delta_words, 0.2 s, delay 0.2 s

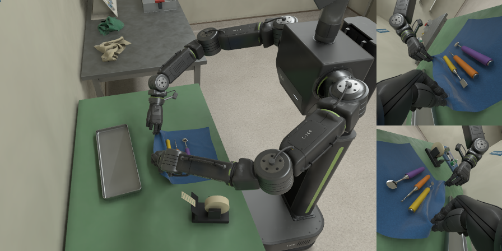R -150 852 830, -24 97 -9, 11 -7 -99, 0, tips 12 35 106, 21 42 105, 6 40 105, -9 36 47, -18 35 43. L -111 853 638, -25 97 0, 25 7 -96, 0, tips 12 -35 106, 20 -42 106, 5 -39 106, -8 -33 50, -18 -33 45. Base. Camera 912, -1 70 71, 100 2 0

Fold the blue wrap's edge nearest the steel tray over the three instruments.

R right 30 away 6t503519493i496490496m499493497r500500500l501499500 L right 27 up 1 away 5 open 1t502482493i497510496m499507496r500499498l500499498 B500500500
